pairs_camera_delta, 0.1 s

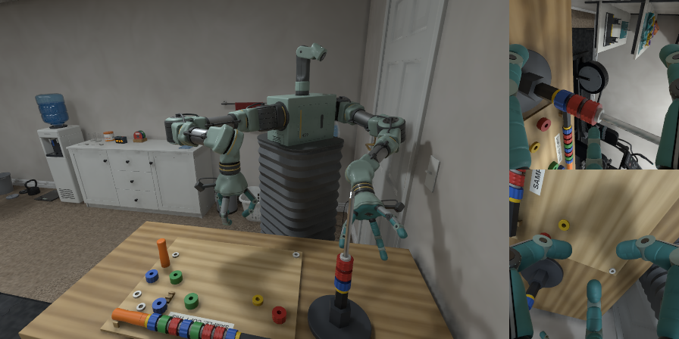R -64 146 776, 4 94 35, 30 -35 89, 52, tips 0 -34 136, 30 17 135, -29 17 135. L 314 195 664, -8 77 -63, 42 -55 -72, 142, tips 0 82 147, 71 -41 147, -71 -41 147. Base. Camera 671, -4 -93 -35

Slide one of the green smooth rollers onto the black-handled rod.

R: position x=-56 y=+44 z=+29 rotation rx=+0.0 ry=+3.7 rz=+1.5 grip=+1 thumb thumb_x=+0 thumb_y=+0 thumb_z=-1 index index_x=+0 index_y=+1 index_z=+0 middle middle_x=+0 middle_y=+0 middle_z=+0 | L: position x=+0 y=+0 z=+0 middle middle_x=+0 middle_y=+0 middle_z=+0 | base forward=+0 left=+0 turn_left=+0.0
